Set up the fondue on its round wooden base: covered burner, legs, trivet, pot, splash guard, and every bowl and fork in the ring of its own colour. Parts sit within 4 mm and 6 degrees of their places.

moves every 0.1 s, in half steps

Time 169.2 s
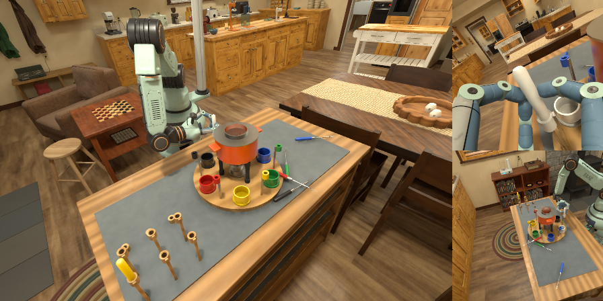C538 R479610444584506554527582449013t500488630i519511633m490502629e433525438

R474498482t500487502i508505500m488509502
R452498467498502499500t500483504i510505500m485512503
R446494449490512501500t500489502i506503500m489509503
R448488434483522501500i499499500
R453482423478528501500i496498500m499501501
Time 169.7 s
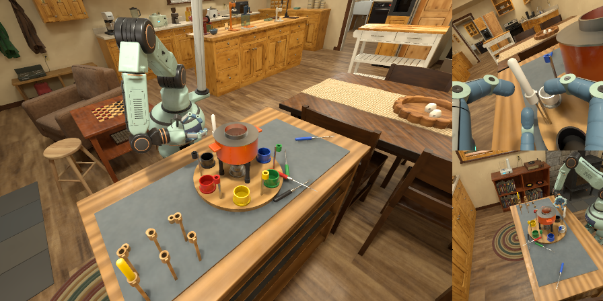C538 R466608431590511543520577439040t500473632i526515633m477513632e424524438

R458480414477528503500
R462478407477528503500
R465480407480528502500
R465484407480528502500
R464486404478528501500
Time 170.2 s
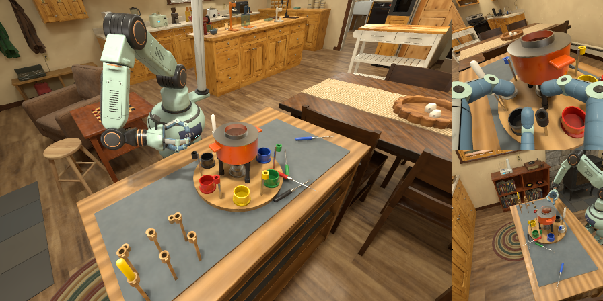C538 R456603405597519516500563422038t500473632i523514633m477513632e415521441

R463490406478528501500
R462496407477530503500
R458502407477530503500
R457506409477530503500
R457510409477530503500
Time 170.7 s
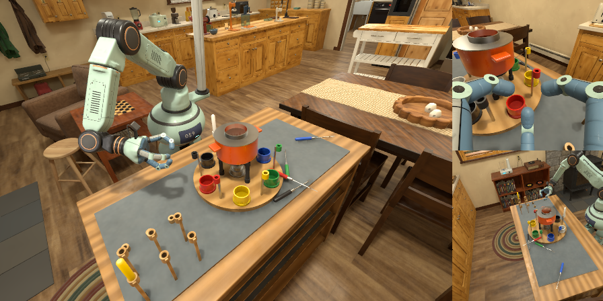C538 R444603379597522486477545414038t500473632i523514633m477513632e409524440

R458512410477530503500
R457514409477530503500
R455512408477530503500
R458510407478530501500
R461506405478530501500
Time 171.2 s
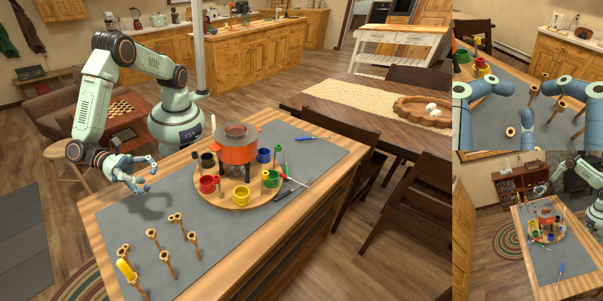C538 R432605353589518457454527415038t500473632i523514633m477513632e404532435

R467502403478528501500
R469500404480528502500
R472498402480526502500
R478498401480526502500
R486502399480528502500
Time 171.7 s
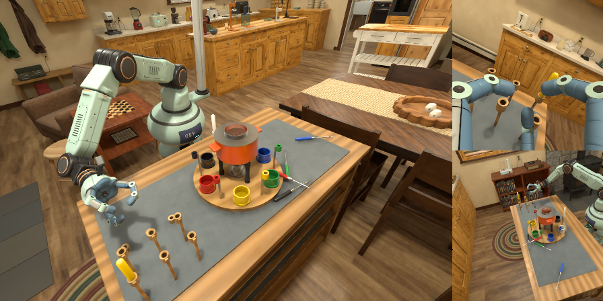C538 R423604326576509436435511425038t500473632i523514633m477513632e403543430

R495506399480526502500
R511518404482524503500
R522528416483522501500
R532532435488518500500
R533530457493512500500
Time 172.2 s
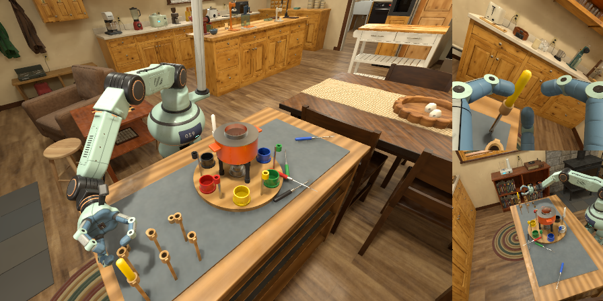C538 R426608304563500422422500437038t500473632i523514633m477513632e408561423

R524518479
hold
R502502501
hold
hold
hold
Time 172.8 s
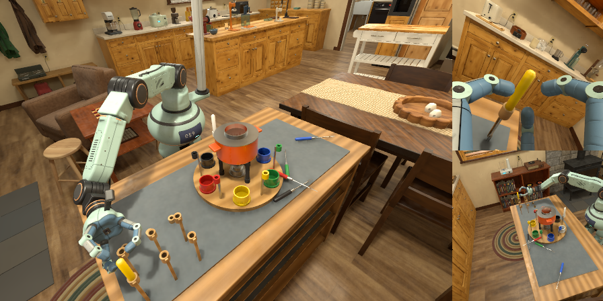C538 R428610302562499421421499438038t500473632i523514633m477513632e410564422

R511500486
R518500474
R520500470500502500500
R520500475
R512500484
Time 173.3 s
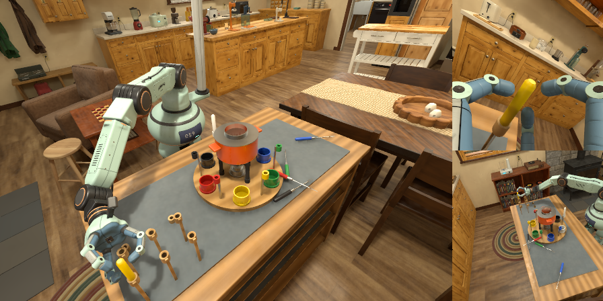C538 R433610296561499421421499439038t500473632i523514633m477513632e412570421

hold
hold
hold
Rt500504500i496497500m504498500
hold
Rt500504500i496497500m504498500
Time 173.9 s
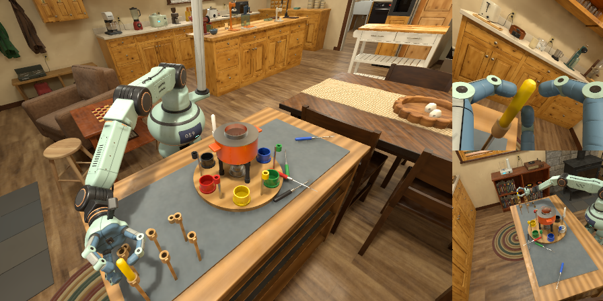C538 R433610296561499421421499439031t500477632i520511633m480512632e412571421

Rt500503500i496498500m504498500
Rt500503500i496498500m504498500
Ri496498500m504498500
Rt500503500i496498500m504498500
Rt500498500i495497500m504497500
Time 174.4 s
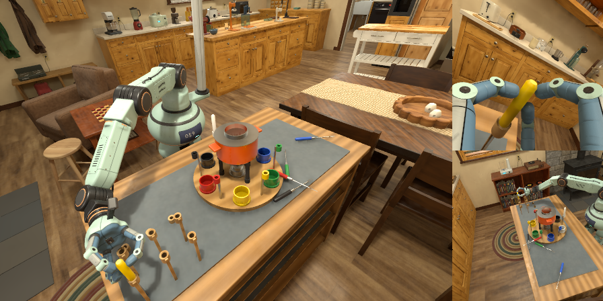C538 R433610296561499421421499439022t500480633i515509633m485509633e412571421

Rt500498500m504497500
Ri495497500m499500500
Ri495497500
Ri495497500m498501500
Rt500503499i498498498m503499499
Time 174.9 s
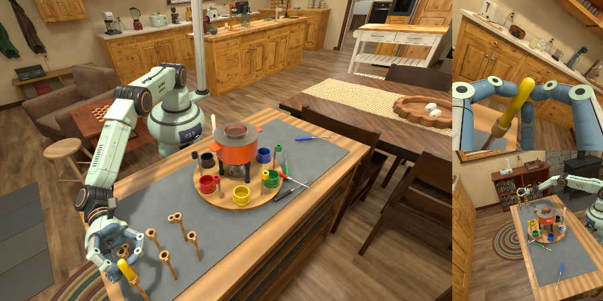C538 R433610296561499421421499439018t500477633i509506634m485509633e412571421

Rt500507497i495496495m508495496
Rt500511495i491494491m512493492
Rt500511494i490493491m511493492
R500496500t500511495i492492493m508494495
R500472500i492492493m507493494
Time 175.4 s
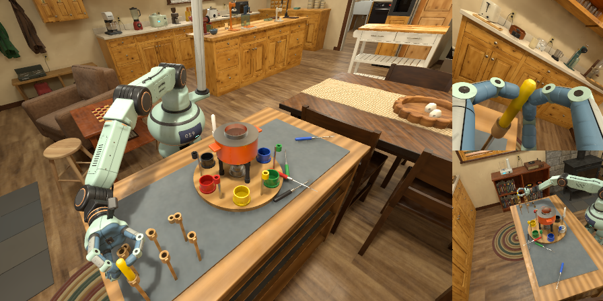C538 R433609296561499421421499439010t500480632i505507631m493507630e412571421

R500448500
R501442503
R501450503
R500470500
hold
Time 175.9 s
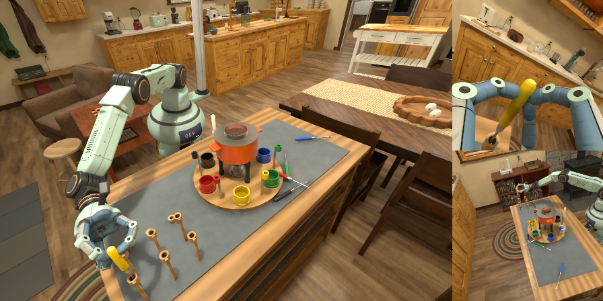C538 R433598296561499421421499439010t500480632i505507631m493507630e413561422

R500500500
hold
R500498500
R500490496
R500478496
R501456498
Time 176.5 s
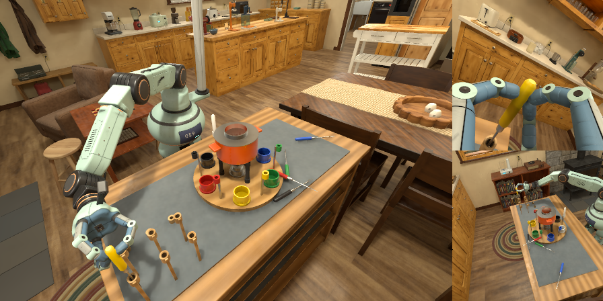C538 R433595296561499421421499439010t500480632i505507631m493507630e413560422

R500436500
R500424500
R503426502499498502500
R515442514500490500500
R534464529500482500500
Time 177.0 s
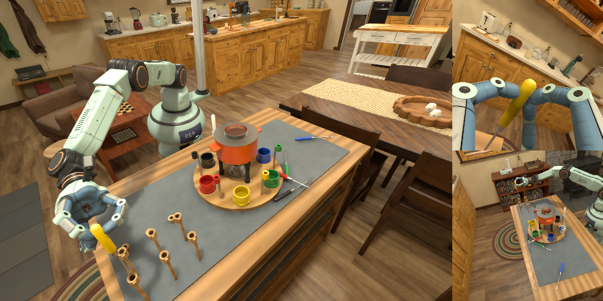C538 R435578297564499423423499436010t500480632i505507631m493507630e413550425

R555482549500474500500
R573490565500466500500
R580496573500464500500
R579498575500464500500
R579496575500462500500
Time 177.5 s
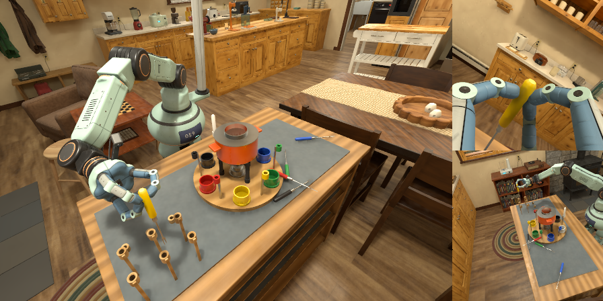C538 R453575314583500444444499417010t500480632i505507631m493507630e417542428

R580494576500460500500
R579492575500460500500
R579490575499462497500
R581490574501462498500
R585490572500460500500
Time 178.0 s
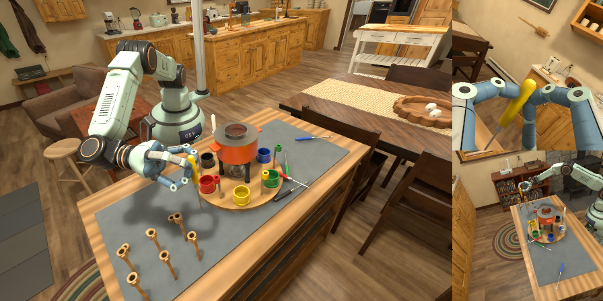C538 R475573335597499475475499403010t500480632i505507631m493507630e424538429

R587488568500460500500
R588488567500462500500
R590486563498464499500
R591488561498464499500
R591492559500464500500
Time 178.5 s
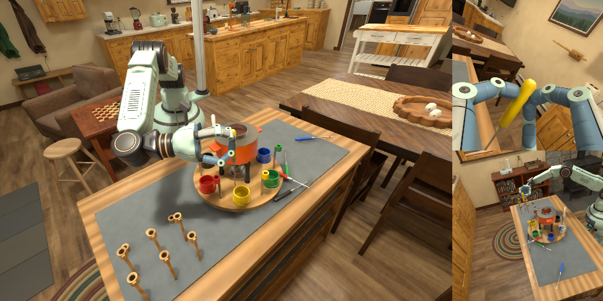C538 R500569354600499509509498400010t500480632i505507631m493507630e435539429

R592492557500466500500
R591500559500468500500
R582506558501470498500
R559518549501478498500
R534526537498488499500
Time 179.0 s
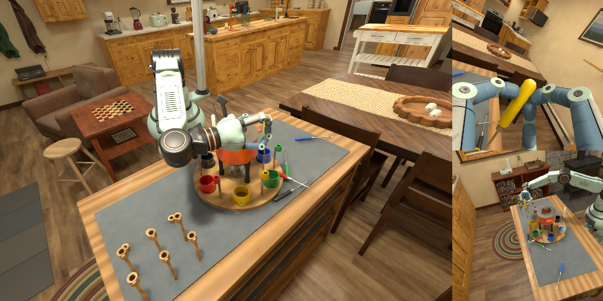C538 R522570370593499536536498407010t500480632i505507631m493507630e447546428

R514520520498494499500
hold
hold
hold
hold
R498504499
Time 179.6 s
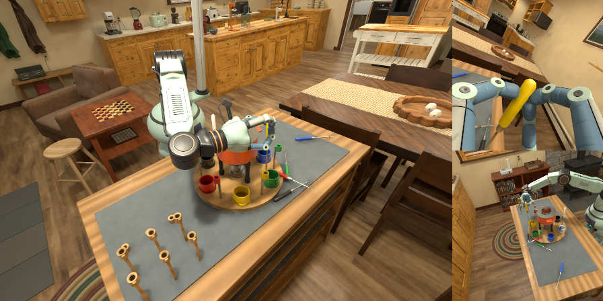C538 R523573372592499539539498408010t500480632i505507631m493507630e449547429

R497510498
R498514499
R500514500
R500514500
R500514500
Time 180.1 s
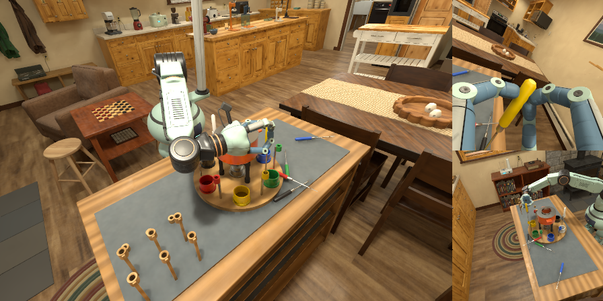C538 R523576372592498539539498408010t500480632i505507631m493507630e449549428

hold
R500504500
hold
hold
R500518500
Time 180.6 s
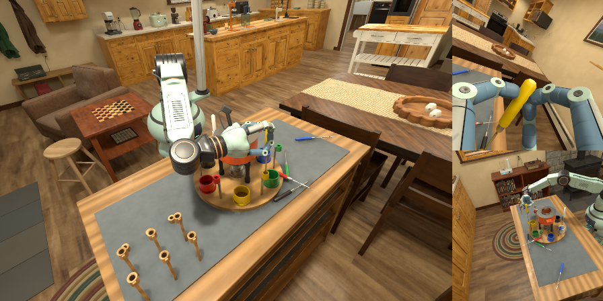C538 R523578372592499539539498408010t500480632i505507631m493507630e449549428

R502540501501500503500
R503564499
R501576498
R501576498
R500566500
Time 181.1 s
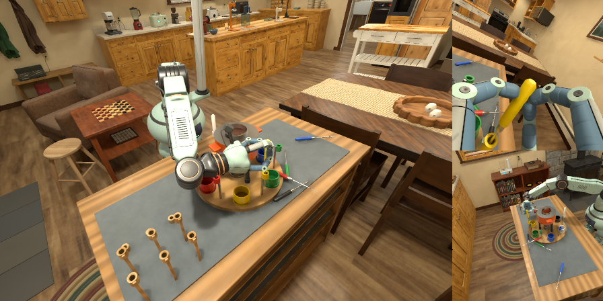C538 R523594372592499539539498408010t500480632i505507631m493507630e450559425

R500550500
R500536500
R500530500
R500528500
R500516500
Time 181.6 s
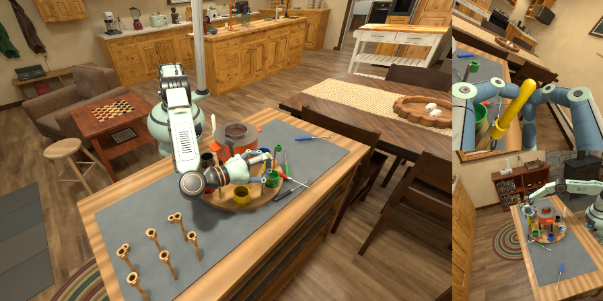C538 R523605372592499539539498408010t500480632i505507631m493507630e450566423

hold
hold
R500500500t500509495i494493494m505494495
Rt500503498i503499498m497499499
R498500499t500496500i513505501m488504502
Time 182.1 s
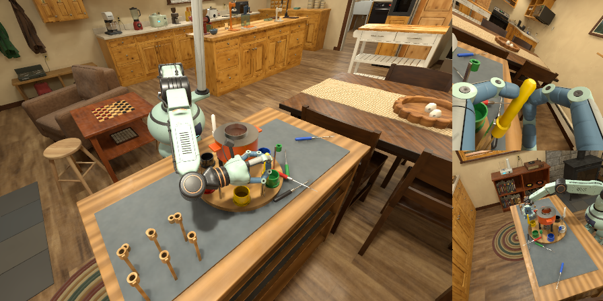C538 R523605372592499539539498408010t500480632i505507631m493507630e450567423

R495500497t500494501i517507502m485506503
R477500488t500493501i517506503m485506503
R459502483t500496500i509503501m492504501
R468502488t500499500m497501500
R489500496
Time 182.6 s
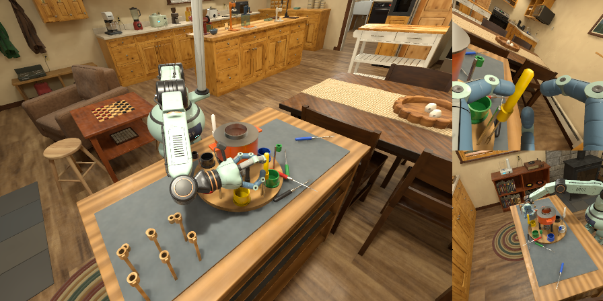C538 R517605369592499539539498408037t500473633i523513632m477513633e446568422

Rm501500500
Rm501500500
R497498501t500506500i496498500m505498500
R487488499493494500500t500505500
R476476502485488502500t500505500i496498500m504497500
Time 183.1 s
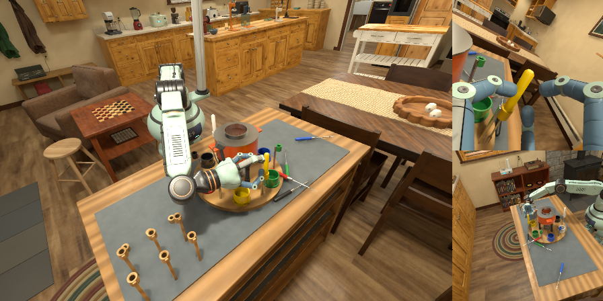C538 R516604369592500540540497409030t500478633i521512632m480512633e446569422

R472460511477484503500t500499499i499500499m501499499
R477446523472480504500t500502498i495497498m505497497
R482438531469478505500t500500499i498499499m502499499
R483436536469476505500t500504498i494496497m507496497
R485436540471476506500t500499501i501501501m499501501
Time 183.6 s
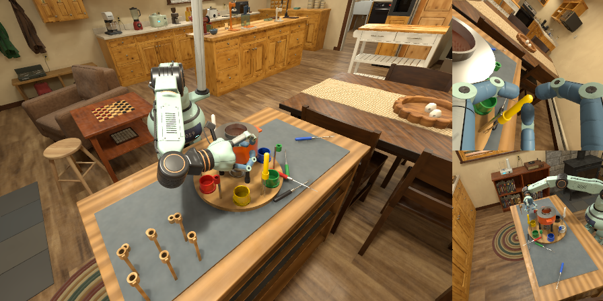C538 R509591376583516554556476421022t500480631i516509631m485509631e445556424

R488438544471476506500t500502499i497498499m503498499
R491440550469476505500t500499501i502501502m497502502
R494442557469476505500t500500501
R497450563469476505500i502501502
R502458567469476505500
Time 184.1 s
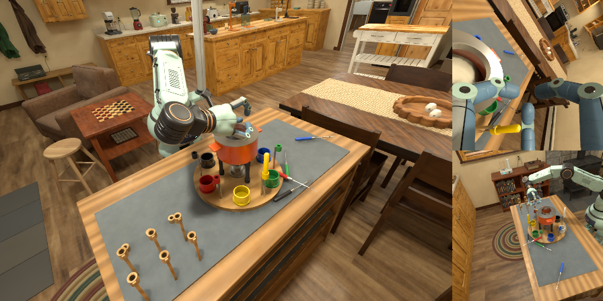C538 R507576391569536562572460444023t500480632i517510632m484510632e447534434

R510472564471476506500
R520484561471476506500
R533502550471478506500
R543516537469478505500
R551528524469478505500
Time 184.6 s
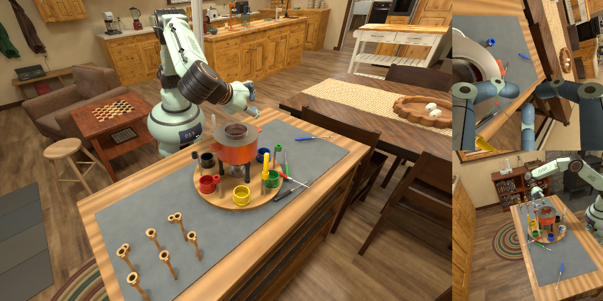C538 R514574406554557562583452473023t500480632i517510633m483510632e453520447

R558534512469478505500
R564540501469478505500
R569544494469478505500
R569548490469478505500
R568550484469478505500
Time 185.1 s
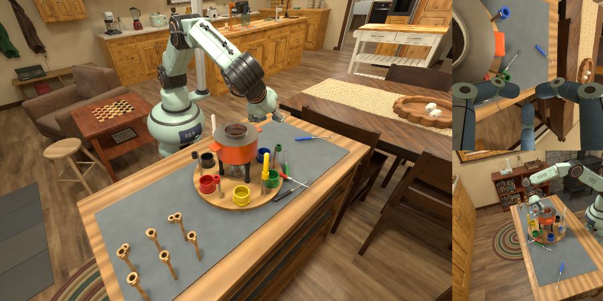C538 R530586405538576553588453505023t500480632i517510633m483510632e465526447

R567554482469478505500
R566556479469480505500
R563558477470480503500
R558560477470478503500
R554564476469478505500
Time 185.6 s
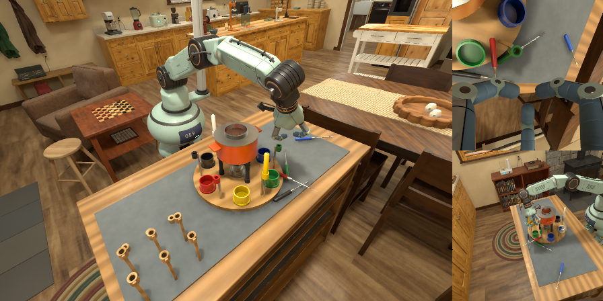C538 R547602399525590536586462535023t500480632i517510633m483510632e479543446

R550566479467478504500
R543568479467478504500
R534570478469478505500
R524574479470478503500
R517578480468478502500
